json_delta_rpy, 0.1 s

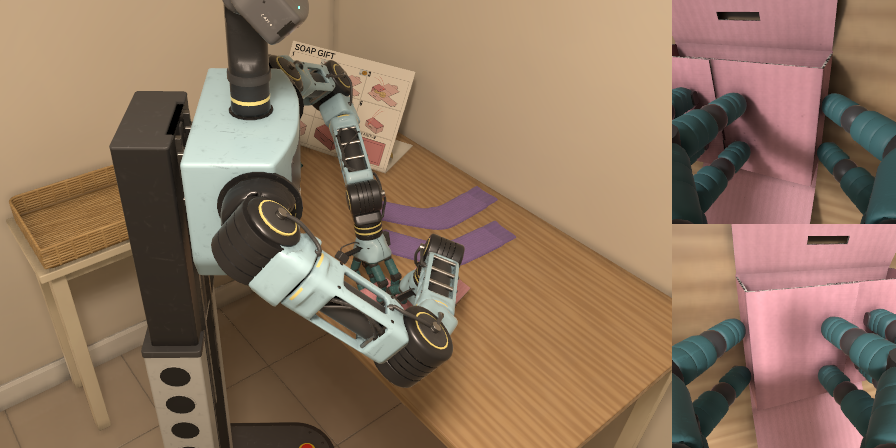R 351 60 53, -18 25 -95, -54 78 31, 47, tips 18 -32 131, 19 31 131, -19 32 131, -19 -31 131. L 294 142 51, 17 -24 -96, -54 79 -29, 46, tips 19 31 131, 19 -31 131, -19 -32 131, -19 32 131. Base. Camera 140 -907 1032, 4 79 -61, 100 -4 3

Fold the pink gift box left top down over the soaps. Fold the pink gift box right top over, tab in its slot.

{"right": {"position": {"x": 2.1, "y": -2.7, "z": 3.8}, "grip": 0.41}, "left": {"position": {"x": -2.1, "y": 3.5, "z": 4.4}, "rotation": {"roll": 0.0, "pitch": -0.2, "yaw": 0.0}, "grip": 0.41}}
